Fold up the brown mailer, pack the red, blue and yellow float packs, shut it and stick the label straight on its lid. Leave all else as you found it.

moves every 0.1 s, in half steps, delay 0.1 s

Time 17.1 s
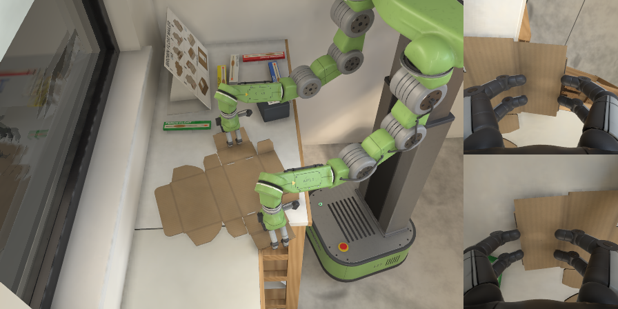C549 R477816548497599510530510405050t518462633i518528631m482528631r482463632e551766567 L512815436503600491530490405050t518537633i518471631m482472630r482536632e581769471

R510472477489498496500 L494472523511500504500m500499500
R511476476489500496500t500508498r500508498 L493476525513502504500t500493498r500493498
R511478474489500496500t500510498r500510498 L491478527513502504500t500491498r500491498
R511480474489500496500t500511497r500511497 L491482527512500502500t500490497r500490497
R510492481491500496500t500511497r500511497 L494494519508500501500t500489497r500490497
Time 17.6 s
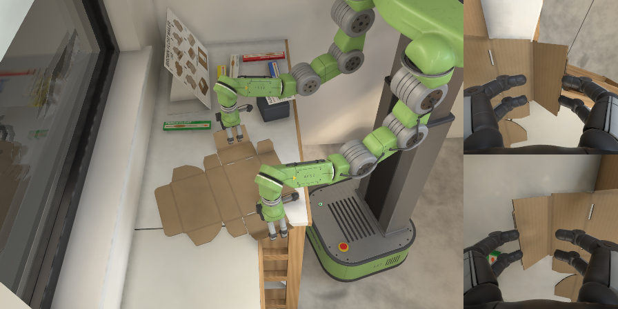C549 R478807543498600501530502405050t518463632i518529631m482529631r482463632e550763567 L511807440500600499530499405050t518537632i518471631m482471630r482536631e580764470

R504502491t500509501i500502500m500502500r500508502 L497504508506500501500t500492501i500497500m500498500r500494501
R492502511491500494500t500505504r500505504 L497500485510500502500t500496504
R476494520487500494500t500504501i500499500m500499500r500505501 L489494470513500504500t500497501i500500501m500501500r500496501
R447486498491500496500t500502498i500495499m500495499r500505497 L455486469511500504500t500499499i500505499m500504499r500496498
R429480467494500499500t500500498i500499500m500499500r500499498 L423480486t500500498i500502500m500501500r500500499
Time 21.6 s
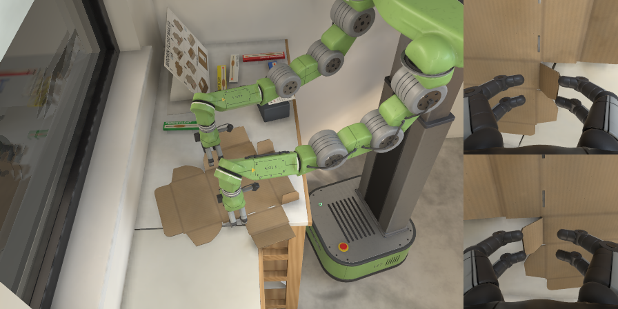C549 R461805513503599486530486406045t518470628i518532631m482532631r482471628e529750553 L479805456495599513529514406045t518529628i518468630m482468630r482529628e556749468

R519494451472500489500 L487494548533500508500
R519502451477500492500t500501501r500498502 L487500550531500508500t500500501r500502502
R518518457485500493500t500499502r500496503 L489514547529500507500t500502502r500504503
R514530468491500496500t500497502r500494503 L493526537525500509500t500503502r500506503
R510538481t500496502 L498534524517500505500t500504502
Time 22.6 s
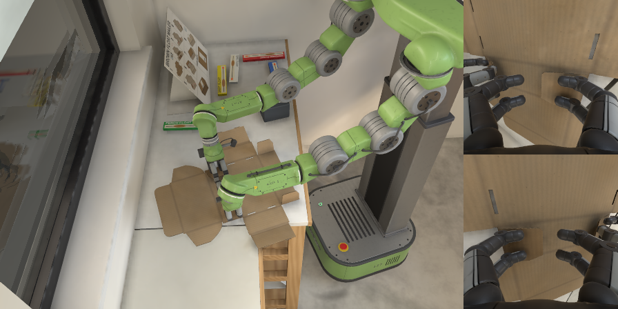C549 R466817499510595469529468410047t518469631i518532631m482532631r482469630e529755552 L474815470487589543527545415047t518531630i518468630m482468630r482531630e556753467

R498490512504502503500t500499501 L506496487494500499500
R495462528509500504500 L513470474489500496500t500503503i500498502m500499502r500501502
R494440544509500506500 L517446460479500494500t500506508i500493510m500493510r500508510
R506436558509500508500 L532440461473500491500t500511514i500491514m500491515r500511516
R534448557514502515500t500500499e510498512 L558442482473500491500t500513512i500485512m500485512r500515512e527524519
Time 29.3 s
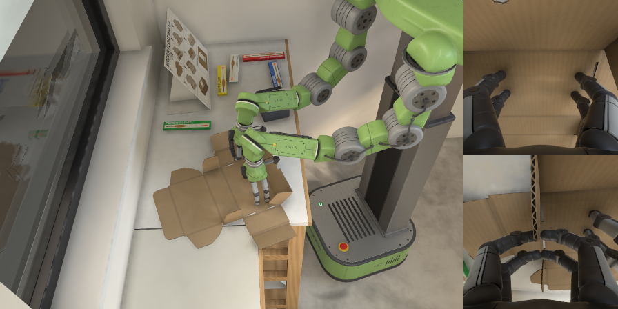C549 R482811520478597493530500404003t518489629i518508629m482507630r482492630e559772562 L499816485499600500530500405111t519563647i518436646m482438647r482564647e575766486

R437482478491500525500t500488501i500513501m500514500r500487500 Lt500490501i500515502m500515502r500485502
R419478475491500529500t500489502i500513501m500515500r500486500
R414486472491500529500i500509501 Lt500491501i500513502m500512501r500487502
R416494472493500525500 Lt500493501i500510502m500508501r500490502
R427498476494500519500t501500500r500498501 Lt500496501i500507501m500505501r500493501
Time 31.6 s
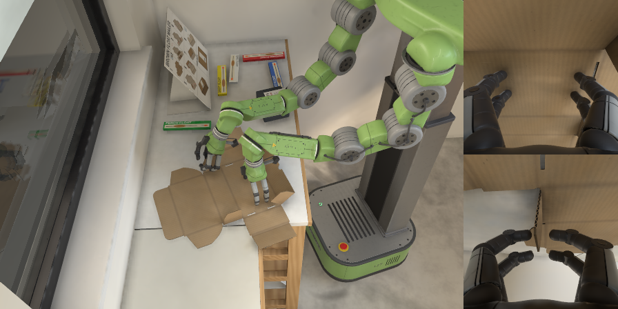C549 R449809508449584483532500405024t519480630i518520630m482520630r482480630e546769556 L499817485499600500530500405108t519561646i518438646m482440646r482562646e575766486

Rt500499500i500499500m500499500r500502500
Rt500498502i500503502m500503502r500496502
Rt500500502i500501503m500501503r500499503
Rt500504501i500497502m500497502r500503502
Rt500506500
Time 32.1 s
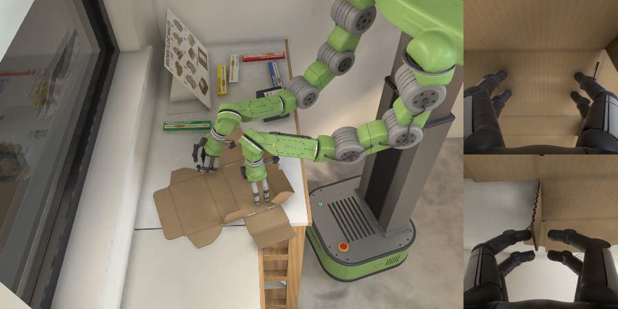C549 R448809508449584482533500406019t519482630i518517630m482517630r482484630e546769556 L499817485499600500530500405108t519561646i518438646m482440646r482562646e575766486

Rt500505500i500495500m500495500r500505500
Rt500504500i500495500m500495500r500505500
Rt500503500i500495500m500495500r500505500
Rt500503500i500495500m500495500r500505500
Rt499504500i500495500m500495500r500505500
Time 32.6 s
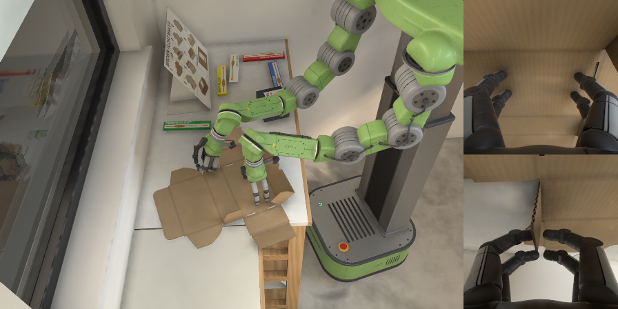C549 R448809508449584482533500406005t519489631i518510631m482510631r482491631e546769556 L499817485499600500530500405108t519561646i518438646m482440646r482562646e575766486

Rt499504500i500495500m500495500r500504500
Rt500499500i500499500m500499500r500501500
Rt500505496i500491494m500491494r500509494
Rt500511491i500482486m500483486r500518486
Rt500515488i500478481m500478481r500523481
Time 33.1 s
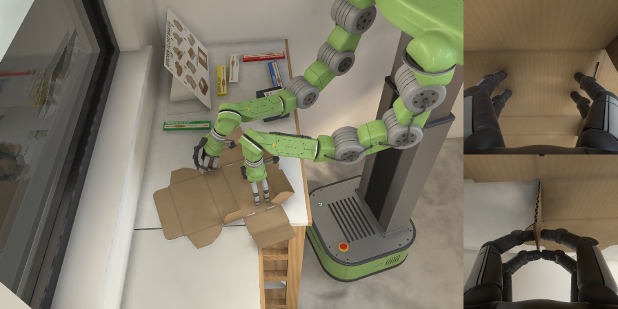C549 R448809508449584482533500406000t518491631i518506631m482506631r482494631e546769556 L499817485499600500530500405108t519561646i518438646m482440646r482562646e575766486

Rt500514489i500478482m500478482r500522482
R498500500t500515490i500477482m500478484r500522483
hold
hold
R509490504
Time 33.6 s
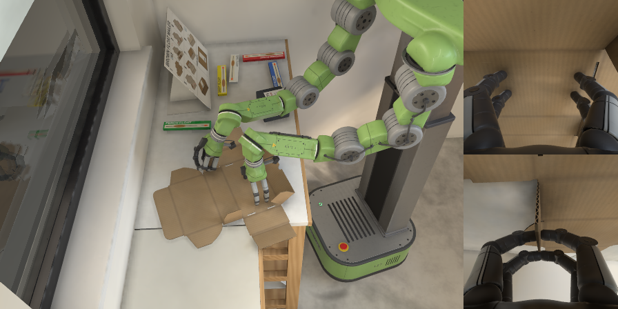C549 R448809508449584482533500405000t518492630i518506630m482505629r482495629e546769556 L499817485499600500530500405108t519561646i518437646m482440646r482562646e575766486

R519480508
R527480509
R531484510
R534488512
R536492513
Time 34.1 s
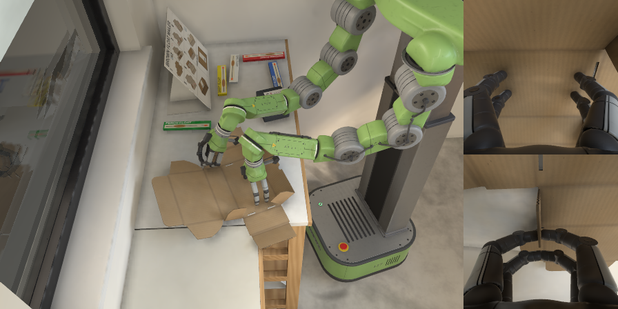C549 R453805509448583482533500405000t518493630i518507631m482505629r482495629e550771558 L499817485499600500530500405108t519561646i518437646m482440646r482562646e575766486

R538498513
R538504513
R539512511i499476480
R537518511
R536524513
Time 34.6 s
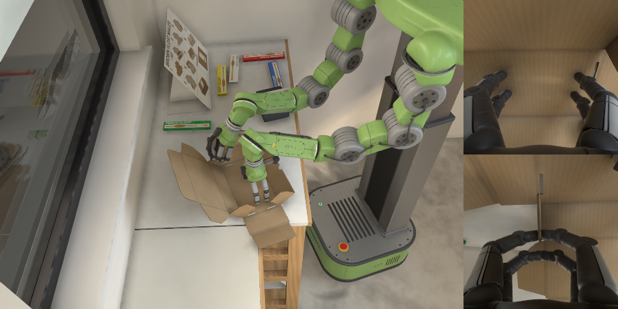C549 R463802513447583482533500405000t518493630i518507631m482505629r482495629e559775562 L499817485499600500530500405108t519561646i518437646m482440646r482562646e575766486

R534528512
R531534510
R527534509 L508528499i500501501m500499501r500499501
R517530505 L506506499500498498500t500501501m500498501r500500501
L505480497500496498500t500503500i500499500m500496500r500502500
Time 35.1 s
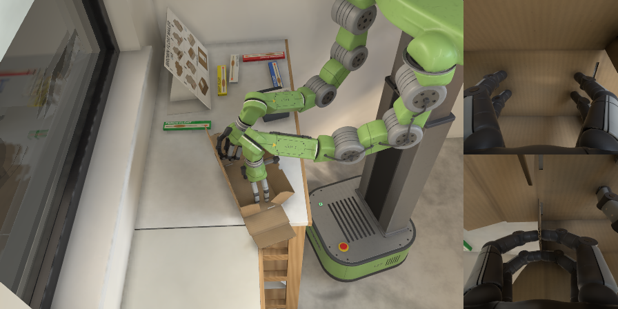C549 R471806516448583482533500406000t518493630i518506630m482505629r482495629e565778566 L499816485500600500530500405108t518561647i518437647m482440647r482562646e575766486

L501458496500496500500t500504500i500497500m500496500r500503500
L498452500r500503500
L498470500500498500500m500498500
hold
L500500500
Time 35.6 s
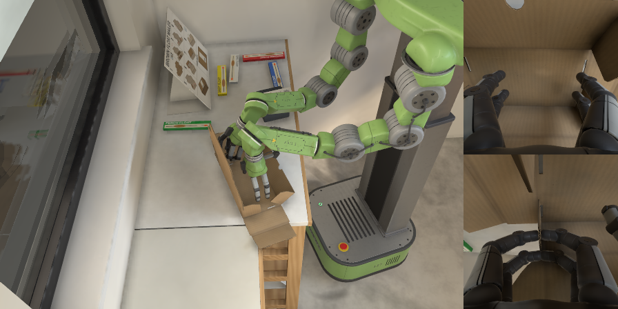C549 R471806516447583482533500405000t518493630i518506630m482505629r482495629e566778566 L499808485500600500533500406115t518566647i518434647m482435647r482566646e574762485

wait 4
L498502500
hold
hold
hold
L509472498497500506500t500494500i500505500m500505500r500494500
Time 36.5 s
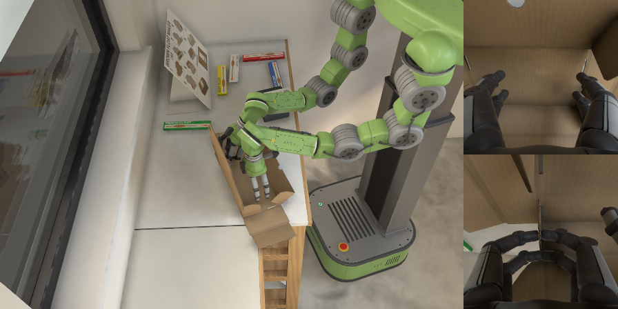C549 R471806516447583482533500405000t518493630i518506630m482505629r482495629e566778566 L499809485500600500533500406115t518566647i518434647m482435647r482566647e574762485

L518444493496500511500t500488500i500511500m500511500r500489500
L525438484495500515500t500489500i500512500m500512500r500488500
L531448473493500517500t500493500i500511500m500512500r500488500e547512496
Re500506500 L537462464492500519500t500496500i500512500m500512500r500488500e554528494
L540478457492500521500t500496499i500512496m500512495r500488495
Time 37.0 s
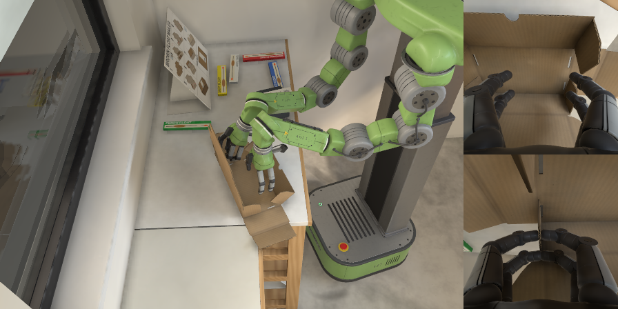C549 R471806516447583482533500405000t518493630i518506630m482505629r482495629e565779566 L505796480486599495533500406088t518553647i518449647m482449647r482551647e586764485

L542486451492500521500t500494500i500512492m500512491r500488490
L544488451492500521500t500492499i500512485m500512485r500487485
L539492456492500519500t500491495i500511488m500511489r500489489
L531494463493500517500t500491491i500510492m500510493r500489494
Ri500477482 L518496479t500491489i500505498m500503498r500497499
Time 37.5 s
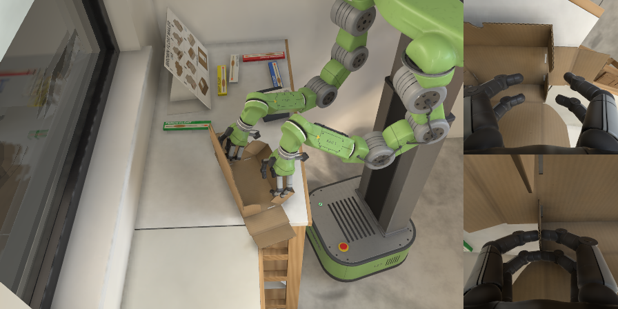C549 R471806516447583482533500405000t518493630i518506630m482505629r482495629e565779566 L514792468468594490533501405059t518543645i518468633m482468633r482531632e600771484

Lt500489489i500504499m500504499r500495499
Lt500490493i500504500m500504500r500497500
Lt500492496
Lt500502502i500504499m500504499r500496499
L500504500500500502500t500496498i500513496m500513496r500488496
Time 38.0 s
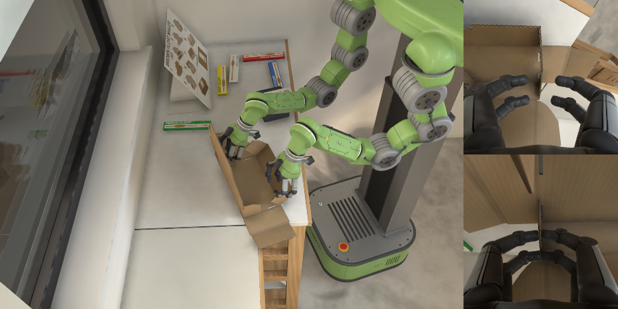C549 R471806516447583482533500405000t518493630i518506630m482505629r482495629e565779566 L517791466465593488533500405035t518527631i518475631m482476631r482524631e603773484

L494528501496500509500t500498499i500502500m500502500r500498500
L490550500495500517500t500494499i500499501
L494548499492500519500t500495499i500503499m500503499r500497499
L498536500493500515500t500498500i500498501m500498501r500502501
L500520502t500499500i500498501
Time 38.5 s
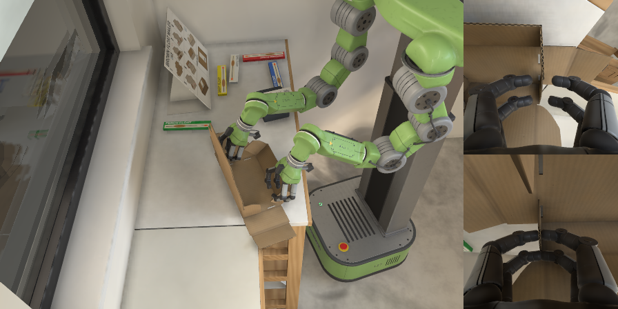C549 R471806516447583482533500405000t518493630i518506630m482505629r482495629e565779566 L515800465455588484533500406023t518521630i518482629m482482629r482518629e612780485

hold
L500502500
Lt500497500i500503500m500503500r500497500
Lt500495500i500505500m500505500r500495500
Lt500495500m500505500r500495500
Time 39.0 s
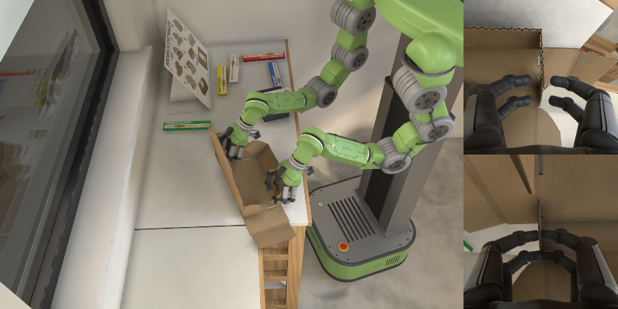C549 R471806516447583482533500405000t518493630i518506630m482505629r482495629e565779566 L515802465453587484533500405023t518519630i518481630m482480631r482520631e613780485

Li500505500m500505500r500495500
Lt500498500i500505500m500505500r500495500
Lt500498500i500505500m500505500r500495500
Lt500497500i500505500m500505500r500495500
Lt500496500i500505500m500505500r500495500
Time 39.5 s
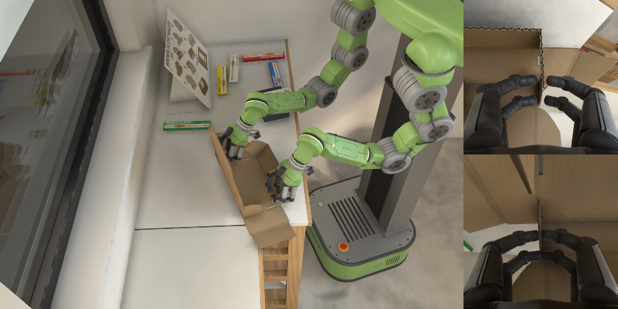C549 R471806516447583482533500405000t518493630i518506630m482505629r482495629e565779566 L515802465453587484533500405010t518514630i518488630m482488631r482512631e613780485

Lt500496500i500505500m500505500r500495500
Lt500496500i500505500m500505500r500495500
Lt500496500i500504500m500504500r500496500
Lt500498499i500504498m500504498r500496498
Lt500493495i500513491m500513491r500487491
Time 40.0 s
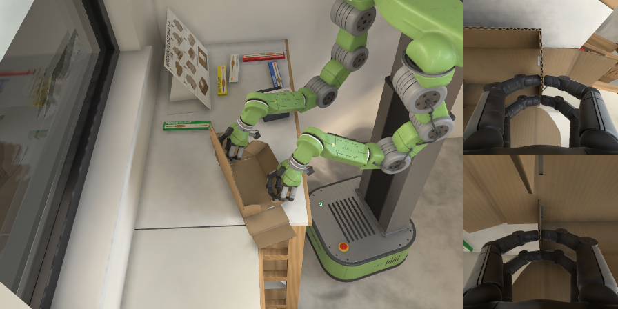C549 R471806516447583482533500405000t518493630i518506630m482505629r482495629e565779566 L515802465453587484533500405000t518509631i518493631m482494631r482506631e613780485

Lt500487490i500521483m500520483r500479483
Lt500486489i500522482m500522482r500478482
Lt500485489i500524481m500523482r500477482
Lm500523483
hold
hold
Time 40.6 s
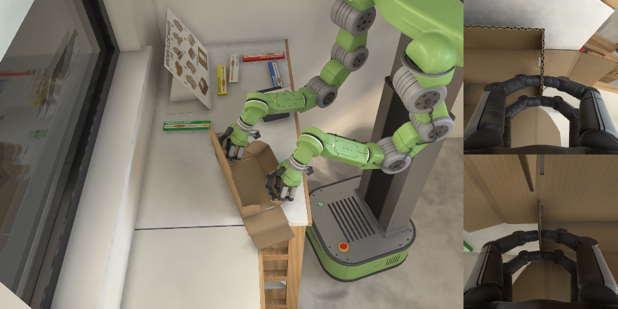C549 R471806516447583482533500405000t518493630i518506630m482505629r482495629e565779566 L515802466453587484533500406000t518508630i518494630m482495629r482505630e613780485

L492506497
L485514493
R502520500 L481516490500500500500
L480516488
L480518488
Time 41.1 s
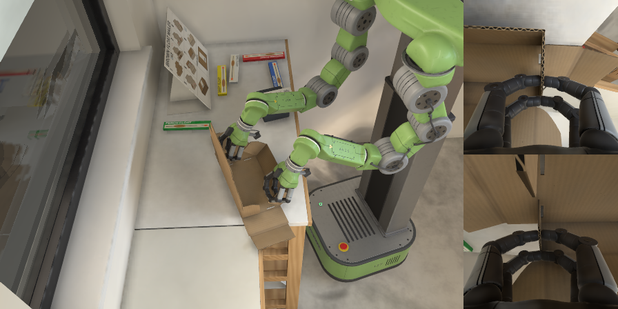C549 R471806516447583482533500405000t518493630i518506630m482505629r482495629e565779566 L512803464452586484533501406000t518508630i518494630m482495629r482505630e611780485

L478520486
L480522486t501485489i500523483
L480522488
L481524490
L481524492
